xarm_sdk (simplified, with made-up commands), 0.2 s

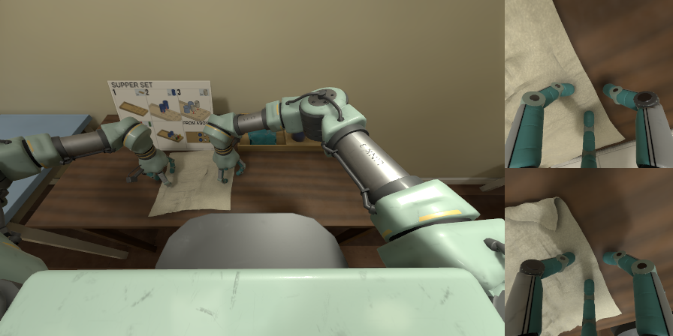R 468 90 15, 0 -2 -100, -83 -57 1, 50, tips 0 -32 147, 28 16 147, -29 17 146. L 451 346 15, 0 2 -100, -7 100 2, 50, tips 0 33 147, 29 -17 146, -29 -16 146. Base. Head 0 55. Camera 96 1 596, 57 0 -82, -1 -100 0
right.set_servo_cartesian([468.5, 90.4, 15.3, 179.5, -1.1, -55.6])
right.set_gripper_position(298)
right.move_thumb(0.0, -32.2, 146.8)
right.move_index(28.2, 16.3, 146.6)
right.move_middle(-29.0, 17.5, 146.3)
left.set_servo_cartesian([451.1, 345.6, 15.4, 178.6, 0.0, -175.9])
left.set_gripper_position(302)
left.move_thumb(0.0, 33.0, 146.6)
left.move_index(29.3, -16.5, 146.4)
left.move_middle(-28.7, -16.3, 146.4)
base.move(0.0, 0.0, 0.0)
head.move(-0.3, 55.4)

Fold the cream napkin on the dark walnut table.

right.set_servo_cartesian([468.7, 91.3, 11.9, 179.2, -1.5, -55.6])
right.set_gripper_position(245)
right.move_thumb(0.0, -26.8, 146.8)
right.move_index(24.3, 14.3, 146.6)
right.move_middle(-25.5, 14.6, 146.3)
left.set_servo_cartesian([451.0, 344.8, 11.8, 178.4, 0.0, -175.9])
left.set_gripper_position(253)
left.move_thumb(0.0, 28.0, 146.6)
left.move_index(25.4, -14.6, 146.4)
left.move_middle(-24.8, -14.4, 146.4)
base.move(0.0, -0.1, 0.0)
